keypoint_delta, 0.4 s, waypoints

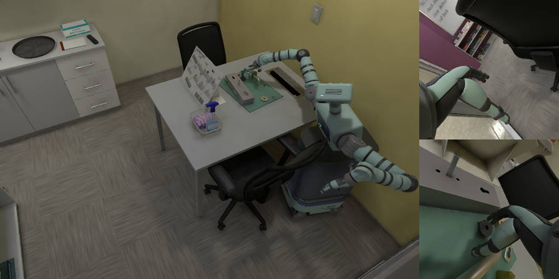R 333 1376 1879, 0 100 0, -93 0 37, 67, tips 13 0 105, 20 79 105, 5 79 105. L 649 1265 762, 0 100 0, 99 0 16, 81, tips 13 10 103, 18 -89 104, 3 -89 105. Base. Camera 1440, 2 75 66, 100 -2 0

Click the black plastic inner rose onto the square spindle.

R470529527494500501502499498t500500499i500500500m500500500 L500500500 B500500500
